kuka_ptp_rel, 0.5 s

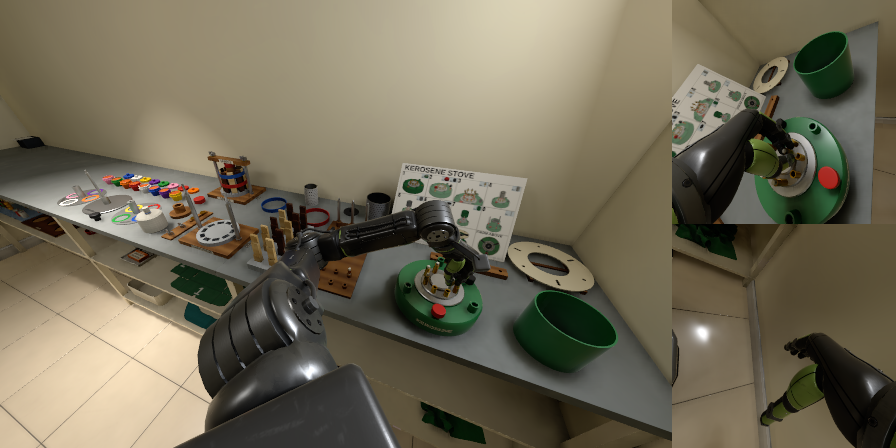R joints -24 13 -1 74 1 -19 0, 224 -325 511, -10 -20 -97, 99 7 -12, 96, tips 15 -12 123, 21 106 124, 4 106 125, -13 107 122, -28 104 102. L joints 33 57 -20 117 51 -85 31, 478 312 1000, 1 0 -100, -100 5 -1, 3, tips 15 -36 124, 24 -55 125, 7 -55 126, -10 -43 56, -22 -42 51. Torso joints 451. Base. Head 66 35. Camera 56 82 1438, 33 75 -57, 92 -40 0

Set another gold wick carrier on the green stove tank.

L: PTP_REL {A1 -0.32, A2 0.25, A3 0.21, A4 0.30, A5 0.12, A6 0.06, A7 0.13}
L: GRIP(0.0)
L: SET_thumb({thumb_x 0.0, thumb_y -1.2, thumb_z -1.0})
L: SET_index({index_x -0.5, index_y 1.0, index_z -0.3})
L: SET_middle({middle_x -0.3, middle_y 1.1, middle_z -1.1})
